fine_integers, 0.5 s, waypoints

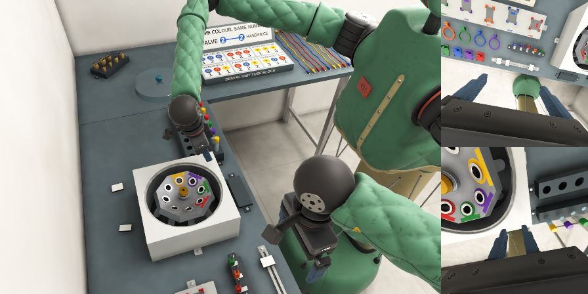R 661 -86 157, -30 1 -95, 0 -100 -1, 30. L 609 376 351, 0 0 -100, 0 -100 0, 110. Base. Camera 853 607 947, -23 -65 -73, -95 31 2
66067,-8572,15707,-30982,-51,4737,3020,60876,37612,35053,31404,-1,-20,11000,0,0,0

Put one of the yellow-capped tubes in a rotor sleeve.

59220,-18627,15004,-31380,-39,783,3020,60824,37626,35069,31414,5,-32,11000,0,0,0
